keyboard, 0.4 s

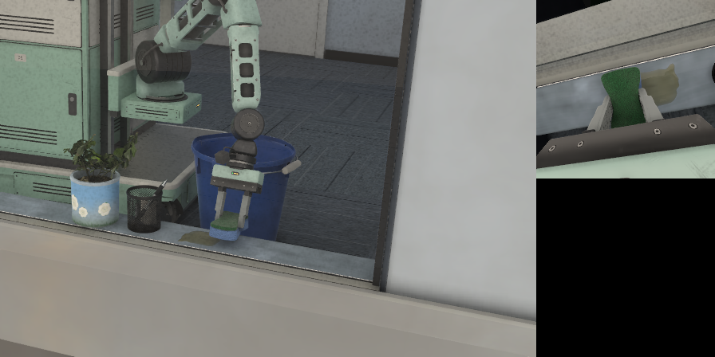R -45 679 1661, -12 91 -40, -96 0 29, 44. Camera 871, 2 33 95, 100 -6 0

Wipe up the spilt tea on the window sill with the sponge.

> a2 f5 x1
